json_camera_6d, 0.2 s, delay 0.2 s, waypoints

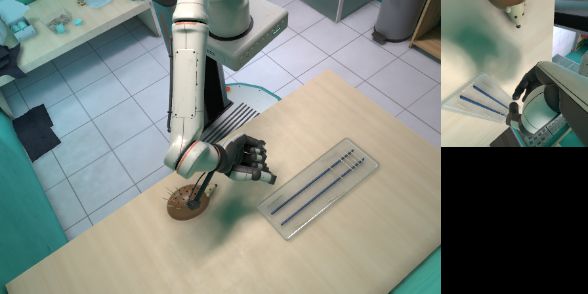R 145 77 970, 94 29 19, -11 -26 96, 0, tips 24 52 155, 26 81 156, 9 61 105, -14 57 94, -30 55 84. Base. Camera 954, -11 -54 -83
{"arm": {"position": [0.145, 0.077, 0.970], "rotation": [-0.326, 0.921, 0.214, -0.111, -0.262, 0.959], "gripper": 0.000, "thumb": [0.024, 0.052, 0.155], "index": [0.026, 0.081, 0.156], "middle": [0.009, 0.061, 0.105], "ring": [-0.014, 0.057, 0.094], "little": [-0.030, 0.055, 0.084]}, "base": [0.000, 0.000, 0.000]}

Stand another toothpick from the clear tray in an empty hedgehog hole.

{"arm": {"position": [0.174, 0.073, 0.975], "rotation": [-0.247, 0.969, 0.031, -0.384, -0.127, 0.915], "gripper": 0.001, "thumb": [0.024, 0.052, 0.155], "index": [0.027, 0.081, 0.156], "middle": [0.009, 0.062, 0.105], "ring": [-0.014, 0.057, 0.093], "little": [-0.030, 0.055, 0.084]}, "base": [0.000, 0.000, 0.000]}
